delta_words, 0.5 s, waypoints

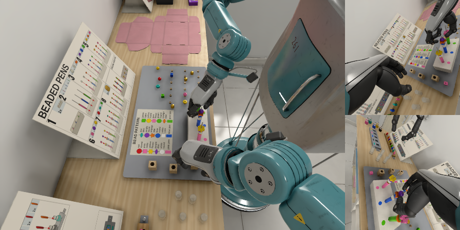R 86 521 356, 0 100 0, -78 0 -62, 13, tips 18 27 106, 17 67 108, 6 43 74. L 51 447 146, 0 100 0, 85 0 -53, 31, tips 15 -24 124, 24 -69 126, 6 -70 125. Base. Camera 660, -1 84 55, 100 1 0

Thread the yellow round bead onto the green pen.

R left 18 up 51 away 32 close 1t500500500i500500500m500500500 L right 0 open 1t500501500i500500500m500500500 B500500500
